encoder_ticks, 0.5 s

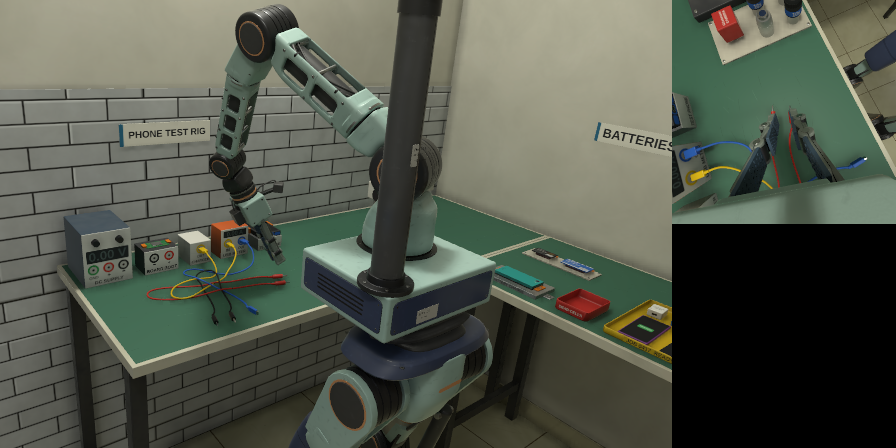R joints -26 51 -19 105 -16 39 124, 468 -30 84, -11 -44 -89, -99 16 4, 21. Torso joints 399. Base. Camera -620 714 657, 71 -61 -34, -63 -77 8
1750,2628,1835,3244,1869,2492,3464,21,399,0,0,2048

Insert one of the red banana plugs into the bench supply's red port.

1800,2602,1856,3291,1921,2415,3471,21,399,0,0,2048
